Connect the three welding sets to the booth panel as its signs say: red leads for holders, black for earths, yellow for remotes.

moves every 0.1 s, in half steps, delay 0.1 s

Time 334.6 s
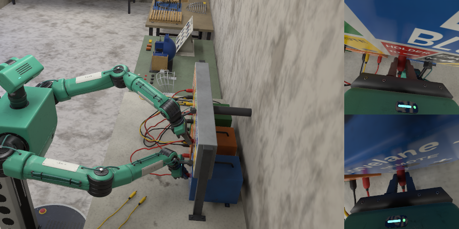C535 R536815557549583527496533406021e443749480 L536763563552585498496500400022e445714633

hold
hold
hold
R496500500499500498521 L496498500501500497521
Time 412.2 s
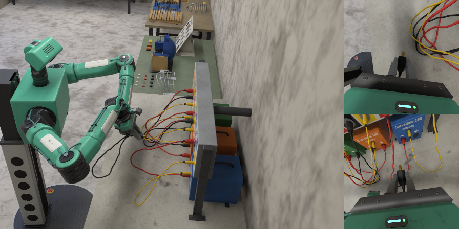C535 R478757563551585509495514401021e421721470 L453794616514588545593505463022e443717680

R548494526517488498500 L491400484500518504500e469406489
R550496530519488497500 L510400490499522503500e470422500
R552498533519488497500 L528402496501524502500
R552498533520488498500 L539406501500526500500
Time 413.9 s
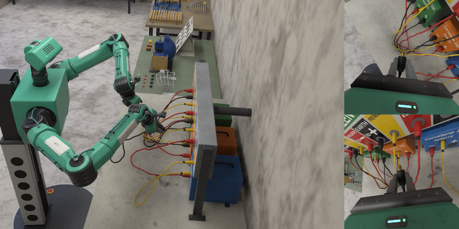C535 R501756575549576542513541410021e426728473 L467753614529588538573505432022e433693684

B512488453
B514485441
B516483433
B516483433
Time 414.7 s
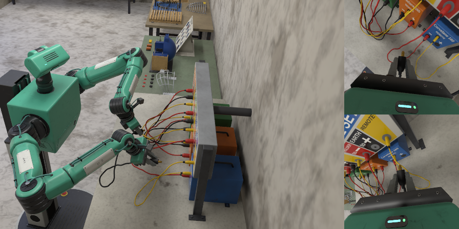C535 R493756511560576525484542410021e388728438 L474753559539588527547506412022e465693635

hold
hold
hold
hold
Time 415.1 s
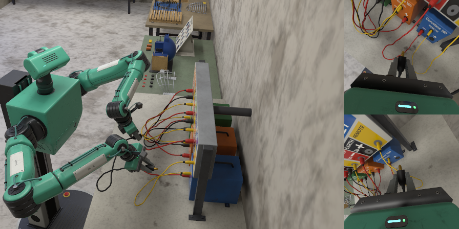C535 R491756508560576523482541411021e386728437 L473753556540588525545505411022e466693633

hold
hold
hold
hold
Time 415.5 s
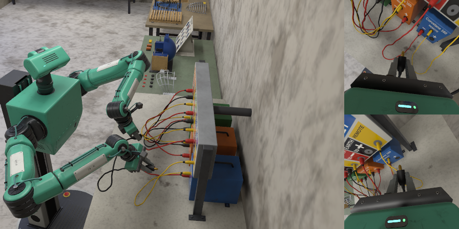C535 R491756507560576523482541411021e386728437 L473753555540588525545505411022e466693633

hold
R510524506503498501500 L515504499500506500500
R522550511504496500500 L531506495499512498500
R534578513507492501500 L550510491499516498500
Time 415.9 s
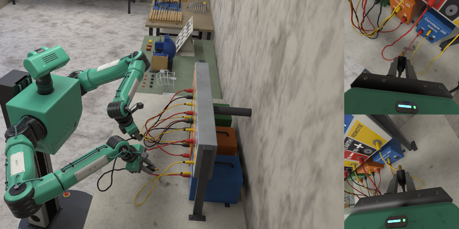C535 R494761508560576525483543411021e388731438 L476754555541588524541505409022e467694633

R538590516509490500500 L558512489497518499500
R542598518511490499500e532544512 L562514489496520497500
R543598520511492499500e533544514 L564512488496522497500
R543598525512492501500e537546519 L563512486498522496500
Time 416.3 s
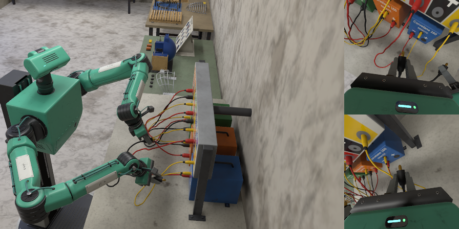C535 R503781512558574535489549414021e394740440 L490756552545588516528503404022e469698635

R542598527510490501500 L565512485498522496500e508520507
R543596534509490500500 L566514487497522499500e510518506
R542592543506492499500 L567512489497522499500
R539588559506494499500 L567512489496522497500
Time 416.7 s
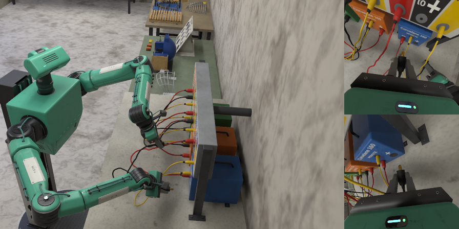C535 R512802519554572544494555417021e404751446 L504759548548587507512502401022e471703637

R538576570 L566510487496522497500
R534562575502498499500 L564508488497518499500
R530544572 L559508491497516499500
R526526552 L549504494499510498500e503512494
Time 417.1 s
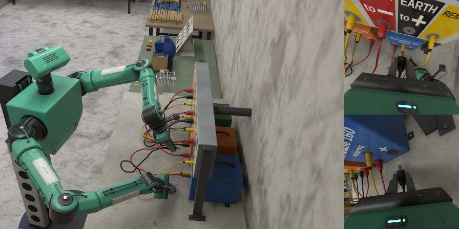C535 R520815533553571547496557418021e415759456 L518761545549587499498500400022e474708637

R522514532499500498500 L538502498499506498500
R516504512 L524500498
R511502503 L516502500
R505500502 L507500501
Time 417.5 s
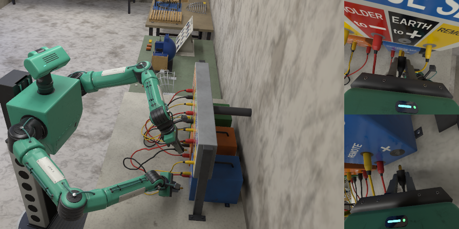C535 R524817537554570546497557418021e419760460 L525761545550587497495499400022e474710636

hold
hold
hold
hold
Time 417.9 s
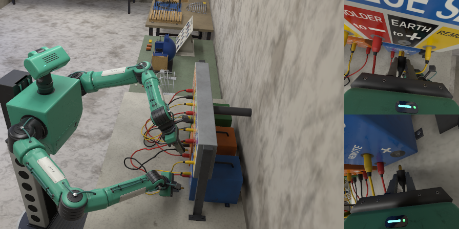C535 R524817537554570546497557418021e419761460 L525761545550587497495499400022e474710636

L499500503
R500500500
R506496499
R512492496 L498500501
R515490494e508494507 L512504501
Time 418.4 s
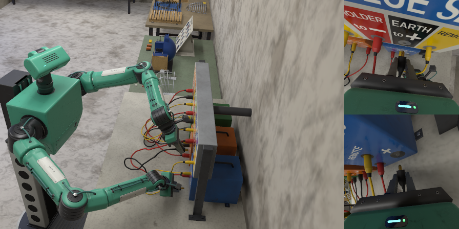C535 R525816537554570546497557418021e420760461 L525761545550587497496499400022e474710636

R515490494502500499500e508494507 L523508501501500497500
R517492498 L525508500
R518496499 L519504501
R516500500 L516502500
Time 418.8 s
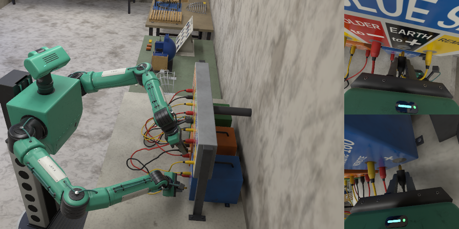C535 R529815536554570547497558418021e421760462 L529762545551586498496500400022e474711635

R516500500 L517500502
R519500501 L516500500
R521500500 L519500501
L514500501499500498500
